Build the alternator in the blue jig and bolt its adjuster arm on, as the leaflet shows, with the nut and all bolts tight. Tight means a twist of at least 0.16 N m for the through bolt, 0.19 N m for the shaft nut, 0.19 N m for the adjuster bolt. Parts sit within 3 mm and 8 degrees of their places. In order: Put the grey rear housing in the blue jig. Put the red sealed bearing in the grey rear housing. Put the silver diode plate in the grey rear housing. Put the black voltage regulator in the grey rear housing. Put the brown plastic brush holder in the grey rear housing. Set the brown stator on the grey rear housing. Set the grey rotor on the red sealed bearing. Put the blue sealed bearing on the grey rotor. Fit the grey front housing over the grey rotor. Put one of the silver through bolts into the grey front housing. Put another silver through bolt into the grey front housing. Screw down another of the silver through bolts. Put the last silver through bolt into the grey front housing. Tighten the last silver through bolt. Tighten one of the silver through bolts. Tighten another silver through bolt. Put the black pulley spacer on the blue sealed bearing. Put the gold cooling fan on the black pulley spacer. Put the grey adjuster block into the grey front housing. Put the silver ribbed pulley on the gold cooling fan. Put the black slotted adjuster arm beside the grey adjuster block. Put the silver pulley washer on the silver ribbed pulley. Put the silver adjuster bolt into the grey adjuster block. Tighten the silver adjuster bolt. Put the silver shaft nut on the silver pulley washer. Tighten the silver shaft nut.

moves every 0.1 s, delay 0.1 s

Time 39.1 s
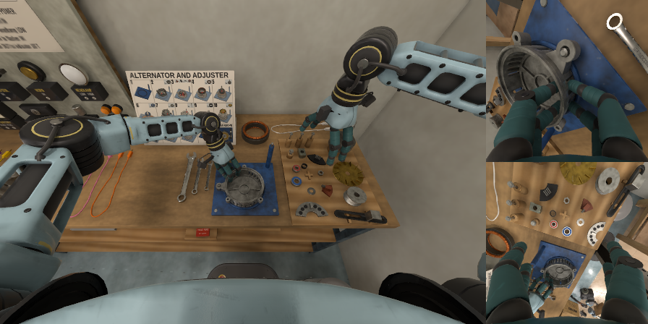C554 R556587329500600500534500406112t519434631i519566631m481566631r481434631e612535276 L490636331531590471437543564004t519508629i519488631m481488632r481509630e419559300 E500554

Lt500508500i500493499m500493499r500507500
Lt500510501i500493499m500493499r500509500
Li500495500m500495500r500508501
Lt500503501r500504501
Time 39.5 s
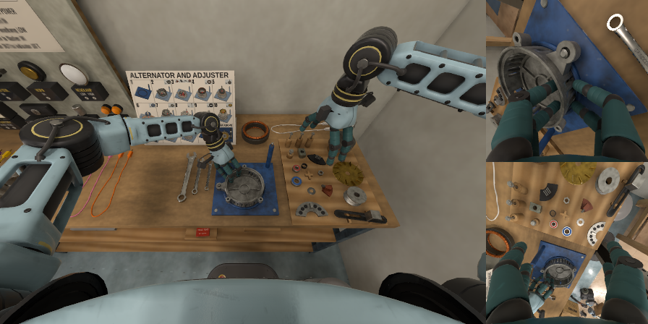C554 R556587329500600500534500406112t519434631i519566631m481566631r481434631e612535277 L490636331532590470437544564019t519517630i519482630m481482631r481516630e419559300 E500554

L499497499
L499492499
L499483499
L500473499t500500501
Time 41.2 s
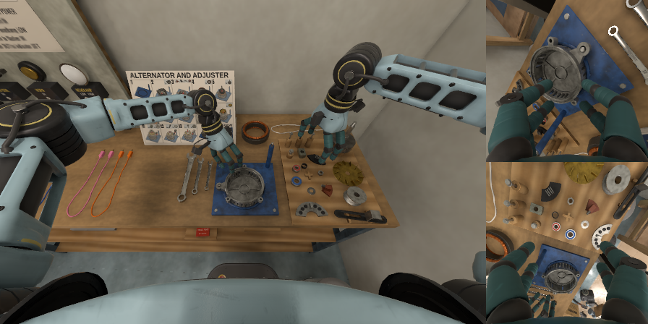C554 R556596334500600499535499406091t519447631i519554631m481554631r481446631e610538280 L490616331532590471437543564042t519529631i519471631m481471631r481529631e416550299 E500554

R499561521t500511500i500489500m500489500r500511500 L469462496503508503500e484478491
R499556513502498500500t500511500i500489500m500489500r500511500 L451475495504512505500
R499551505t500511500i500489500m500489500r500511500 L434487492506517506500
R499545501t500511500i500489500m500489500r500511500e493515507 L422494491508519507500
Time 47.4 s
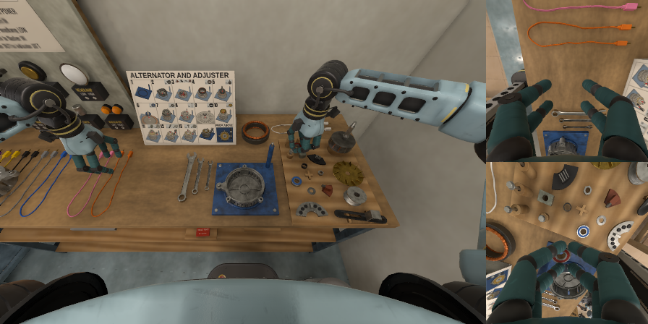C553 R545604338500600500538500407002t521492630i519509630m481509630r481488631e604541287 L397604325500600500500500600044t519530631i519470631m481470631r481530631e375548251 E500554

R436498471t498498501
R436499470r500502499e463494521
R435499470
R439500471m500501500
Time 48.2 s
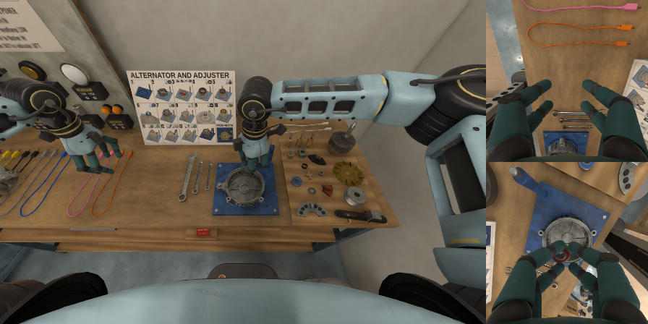C553 R507605322500600500538500407003t521490630i519510630m481510630r481488631e581538299 L398605325500600500500500600044t519530631i519470631m481470631r481530631e375548251 E500554

R494542495
R498547498
R501547499
R501541499
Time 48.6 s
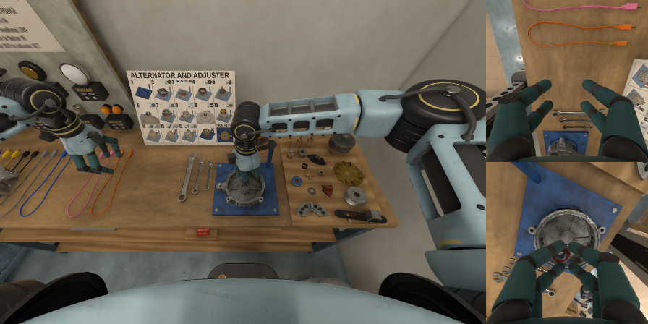C553 R503619320500600500538500407004t521490631i519510630m481510630r481489631e576544301 L398605325500600500500500600044t519530631i519470631m481470631r481530631e375548251 E500554

R501531498
R501519498
R501509499
hold
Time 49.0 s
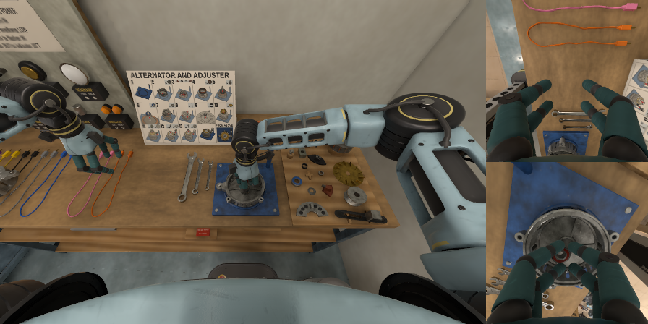C554 R503629320500600500538500408004t521489631i519510630m481510630r481490630e574550302 L398605324500600500500500600044t519530631i519470631m481470631r481530631e375548251 E500554

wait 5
R502499499
hold
hold
hold
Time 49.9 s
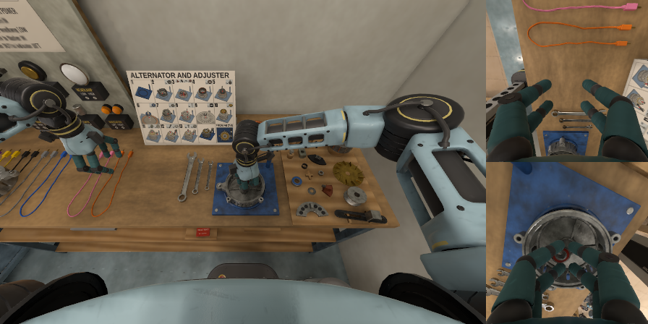C553 R504629320500600500538500407004t521489631i519510630m481510630r481490630e575550302 L398605325500600500500500600044t519530631i519470631m481470631r481530631e375548251 E500554

R500499500t499500500i500501501r500499501
R498499500t499495500i500506501m500505501r500494501
R496499501500501500500t499487500i500514501m500514501r500486501
R494498502t499483500i500519500m500519500r500481500
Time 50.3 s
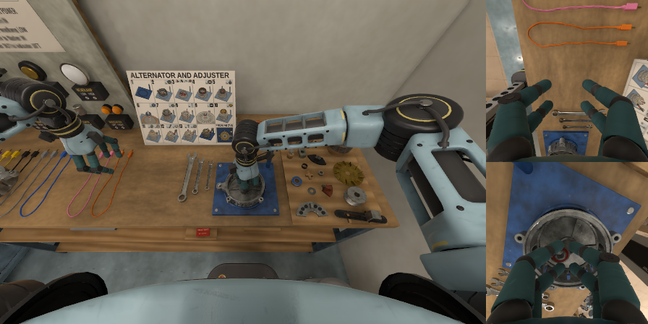C553 R503629321500600500538500408009t521486631i519512631m481512631r481488631e574550302 L398605325500600500500500600044t519530631i519470631m481470631r481530631e375548251 E500554

R495498503t499485500m500516500r500483500
R496498502t499489500i500510500r500486499
Rt498493499r500490499
R499499500r500493499
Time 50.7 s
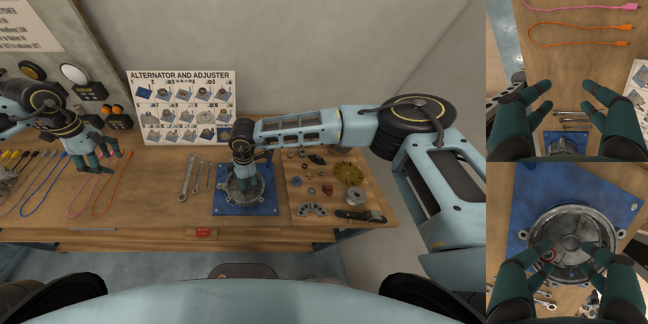C554 R501629322500600500537500407044t521468631i519529631m481529631r481470631e572551302 L398605325500600500500500600044t519530631i519470631m481470631r481530631e375548251 E500554

hold
Rt498504500i500494499m500494499r500505500
Rt498512499i500483496m500483496r500517497
Rt498519496i500473491m500474491r500527493
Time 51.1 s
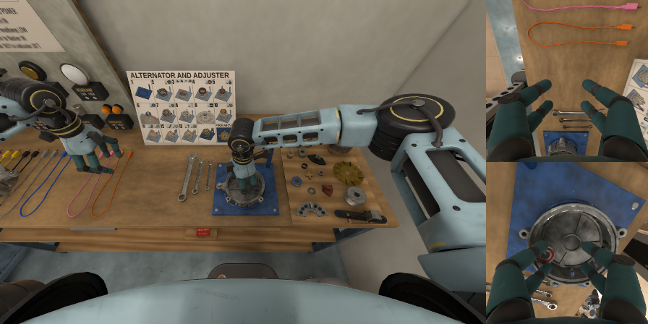C553 R501629322500600500537500407045t520467630i519528631m481528631r481470630e572551302 L398605325500600500500500600044t519530631i519470631m481470631r481530631e375548251 E500554

Rt498518496i500479493m500479493r500523493
Rt499508498i500495498m500494498r500507498
Rt500490503i500520506m500519506r500482506
Rt500486504i500523507m500523507r500478507
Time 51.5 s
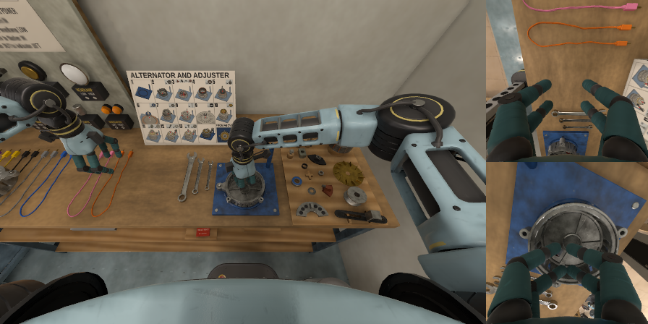C553 R501629322500600500537500407013t519482628i519511626m481511626r481489626e572551302 L398605325500600500500500600044t519530631i519470631m481470631r481530631e375548251 E500554

Ri500519505
hold
Rt500498500i500504500r500496500
hold
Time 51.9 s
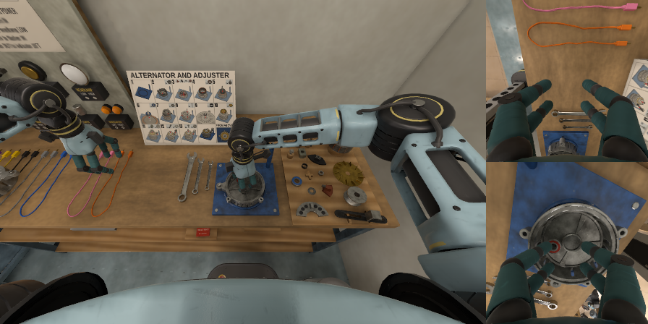C553 R501629322500600500537500407042t519471631i519529631m481529631r481471631e572551302 L398605325500600500500500600044t519530631i519470631m481470631r481530631e375548251 E500554

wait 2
R501500499500495499500
R501500499500489499500
R501500500500478499500
R501501500500466500500e496497501
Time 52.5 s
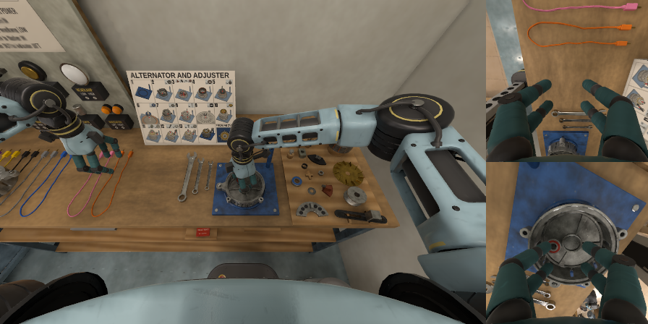C553 R501629322500600500541500409044t519470631i519530631m481530631r481470631e571551302 L398605325500600500500500600044t519530631i519470631m481470631r481530631e375548251 E500554

R501502500501456500500
R501502500501448500500
R502502500501445499500
R502502501501443499500
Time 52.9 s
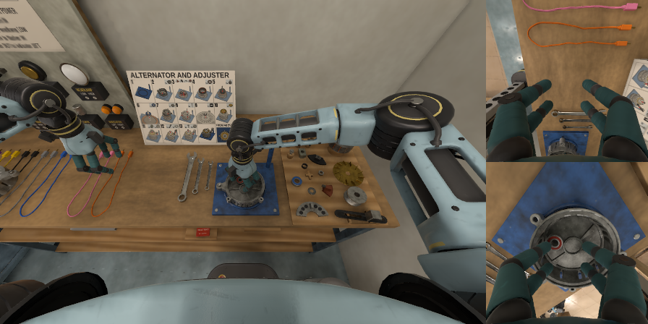C553 R501630322501600500577500436044t519470631i519530631m481530631r481470631e571550303 L398605325500600500500500600044t519530631i519470631m481470631r481530631e375548251 E500554

R502502501501443500500
R501502501501443500500
R501502501501446501500
R501502501501451501500
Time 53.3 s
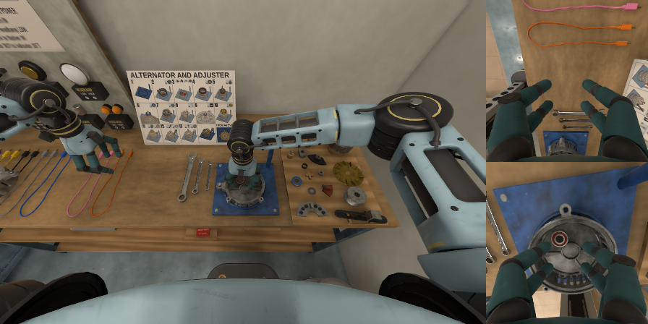C553 R501630323501600502600499495044t519470631i519530631m481530631r481470631e571550303 L398604325500600500500500600044t519530631i519470631m481470631r481530631e375548251 E500554

R501502500501462501500
R501501500501474500500
R501500499501486500500
hold
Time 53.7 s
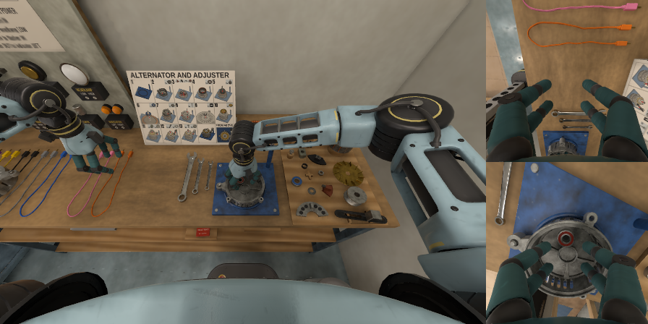C553 R501631323499600503590500544044t519470631i519530631m481530631r481470631e572551302 L398604325500600500500500600044t519530631i519470631m481470631r481530631e375548251 E500554

hold
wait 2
R502500500500500500500t500503500i500497500
hold
R501500499
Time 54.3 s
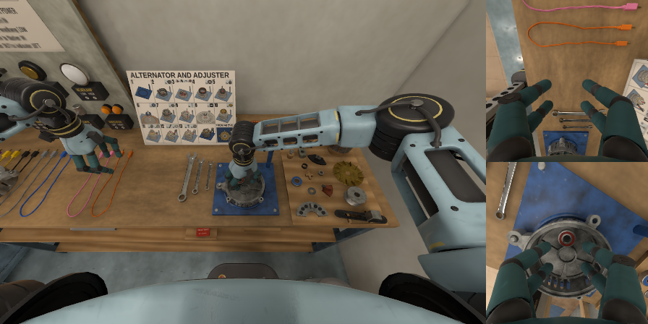C553 R501631323499600503589499546043t519470631i519530631m481530631r481470631e572551302 L398604325500600500500500600044t519530631i519470631m481470631r481530631e375548251 E500554

hold
hold
R501499499
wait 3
R501501499
R501502499
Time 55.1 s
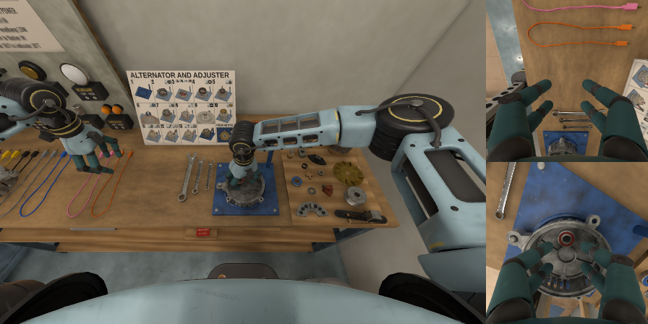C553 R501631323499600503589499547038t519473631i519527631m481530631r481470631e572551302 L398604325500600500500500600044t519530631i519470631m481470631r481530631e375548251 E500554

R501506499
R500508499
R500511499
R500512499500500501500
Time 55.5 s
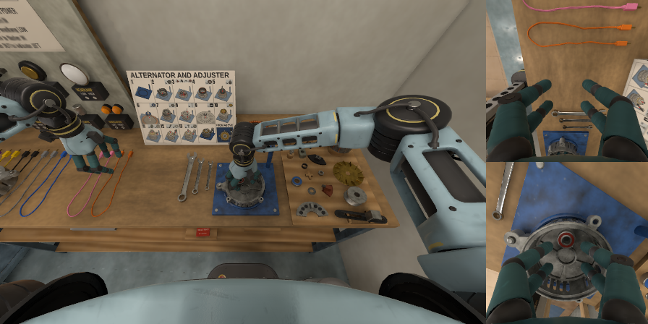C553 R501633324499600503589499547038t519473631i519527631m481530631r481470631e571552302 L398604325500600500500500600044t519530631i519470631m481470631r481530631e375548251 E500554

R500513500
R501512500
R501509500
R501506499
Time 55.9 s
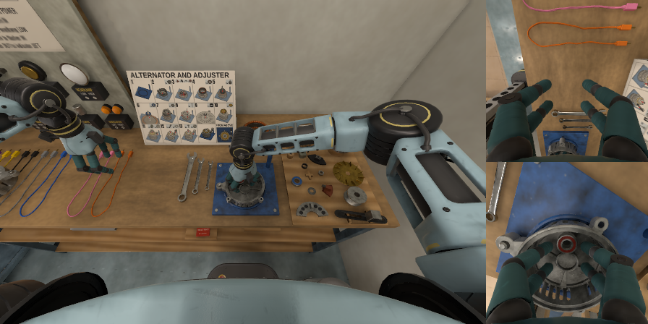C553 R501637324499600503589500546038t519473631i519527631m481530631r481470631e571554302 L398604325500600500500500600044t519530631i519470631m481470631r481530631e375548251 E500554

hold
hold
hold
R500500499t499500501
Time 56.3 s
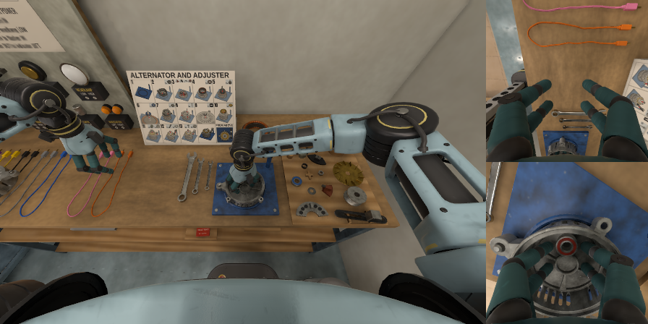C553 R501639324498600503589500547038t518473631i519527631m481530631r481470631e570555302 L398604325500600500500500600044t519530631i519470631m481470631r481530631e375548251 E500554

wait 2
Rt500498500i500498501
Rt501506500
Rt501503502i500498501
Ri500498501
Rt500500501i500498501
Ri500498501
Ri500497501
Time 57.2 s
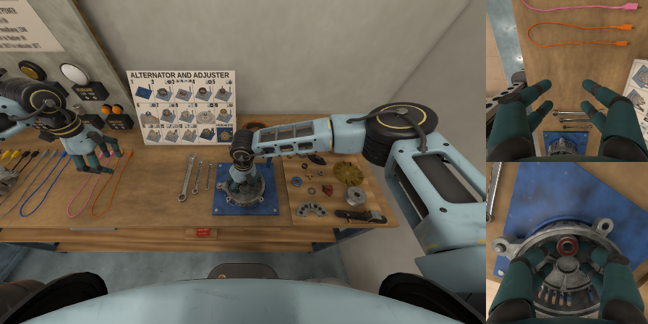C553 R501639324498600503589500547031t519477633i519524633m481530631r481470631e570555302 L398605325500600500500500600044t519530631i519470631m481470631r481530631e375548251 E500554

Rt500501501i500497500
Rt500502501i500496500
Ri500495500
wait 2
Ri500497499
hold
R501500499
R501498499
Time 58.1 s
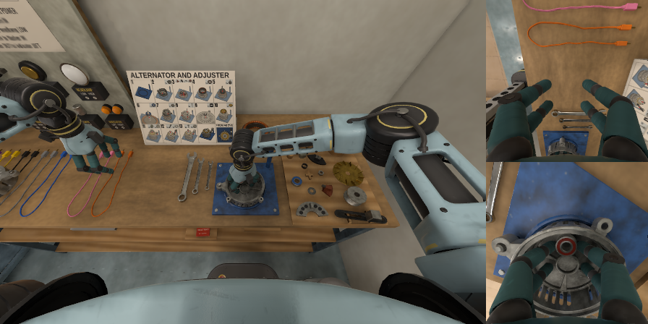C553 R501638324498600503589500547028t519477634i519521633m481530631r481470631e570555303 L398605325500600500500500600044t519530631i519470631m481470631r481530631e375548251 E500554

R501495499
R501490499
R501488499
R501488499
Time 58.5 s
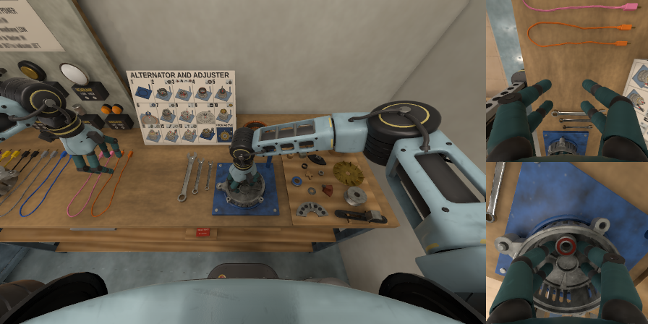C554 R501637324498600503589500546028t519477634i519521633m481530631r481470631e571554302 L398605324500600500500500600044t519530631i519470631m481470631r481530631e375548251 E500554

R502490497t501502501
R504493494t501503501
R506496490
R508498486
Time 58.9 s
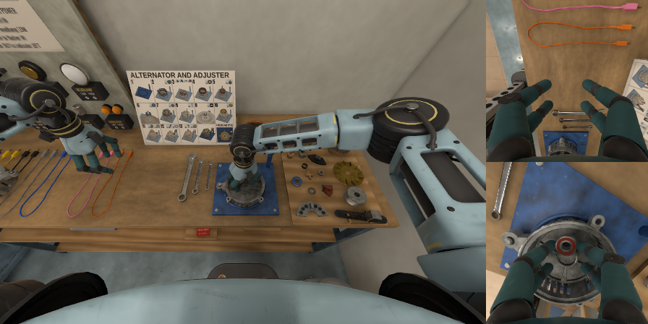C554 R501634323498600503589500546028t519477636i519521633m481530631r481470631e572552302 L398605325500600500500500600044t519530631i519470631m481470631r481530631e375548251 E500554

R509500484
R510500483e507495499
R509500485 Le502498502
R507499488
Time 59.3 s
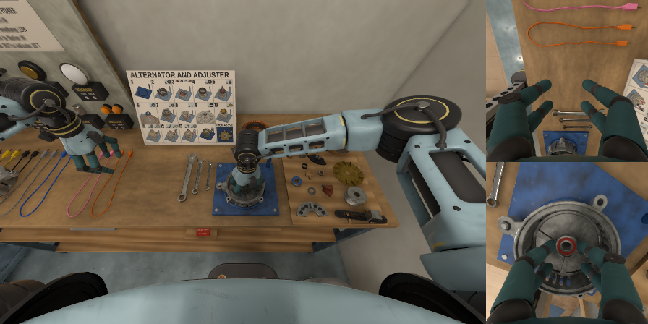C553 R504634318498600503589500547027t520478636i519521633m481530631r481470631e575551302 L398604325500600500500500600044t519530631i519470631m481470631r481530631e375548251 E500554

R504499492
hold
hold
hold
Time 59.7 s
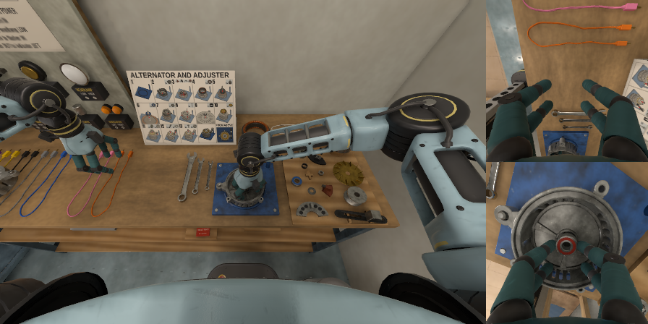C553 R505634316498600503589500546027t520478636i519521633m481530631r481470631e576550302 L398604325500600500500500600044t519530631i519470631m481470631r481530631e375547251 E500554

Rm500496500r500504500
Rm500497501r500502501
Rr500502501
Rm500497501r500502501
Rm500496500r500503500
Rm500496500r500504500
Rm500495500r500504500
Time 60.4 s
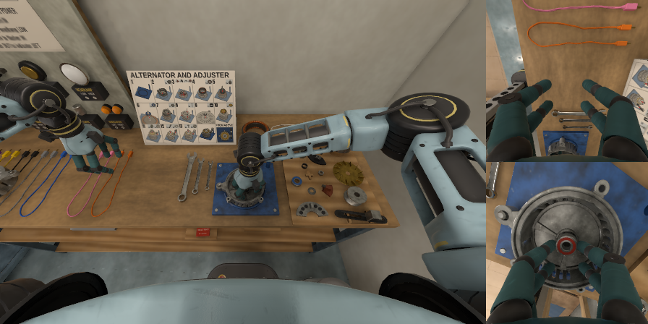C553 R505634316498600503589500546027t520478636i519521633m481525632r481473632e576550302 L398604325500600500500500600044t519530631i519470631m481470631r481530631e375547251 E500554

hold
hold
hold
R501501499
R502502498
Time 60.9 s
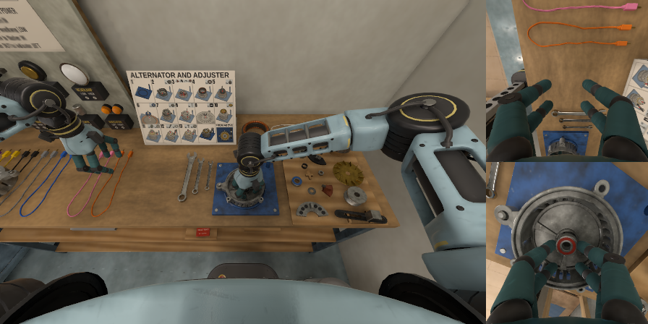C553 R505634316498600503589500546027t520478636i519521633m481521632r481477632e576550302 L398604325500600500500500600044t519530631i519470631m481470631r481530631e375547251 E500554

R502503498
R502504498
R502504499
R501504499
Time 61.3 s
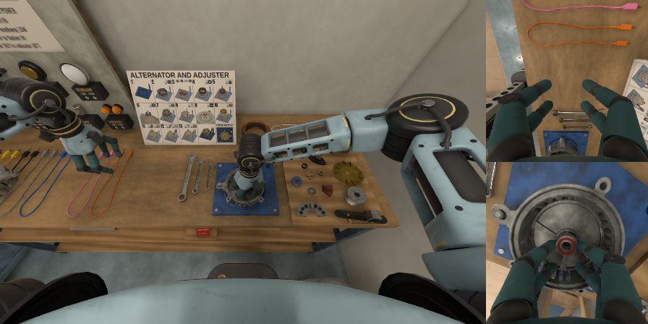C553 R505635316498600503589500546027t520478636i519521633m481521632r481477632e576550302 L398604325500600500500500600044t519530631i519470631m481470631r481530631e375547251 E500554

R501504499
R501504499
R501504499
hold
